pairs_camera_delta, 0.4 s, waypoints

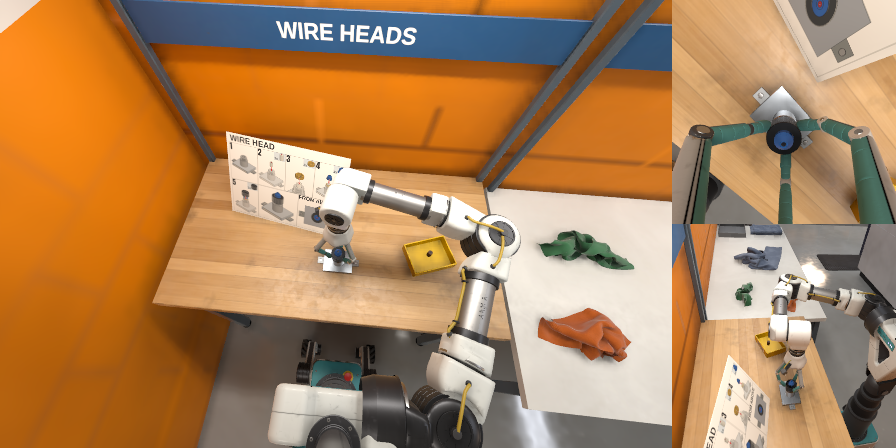R 7 98 885, 0 47 88, 98 -19 10, 39, tips 0 -26 198, 22 13 199, -22 16 199. Base. Head 5 62. Camera 904, 0 -47 -89

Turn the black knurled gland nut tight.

position x=-1 y=+1 z=+0 rotation rx=+0.1 ry=+28.6 rz=+54.4 grip=-15 thumb thumb_x=+0 thumb_y=+19 thumb_z=-5 index index_x=-25 index_y=-14 index_z=-9 middle middle_x=+25 middle_y=-19 middle_z=-10 | base forward=+0 left=+0 turn_left=+0.0
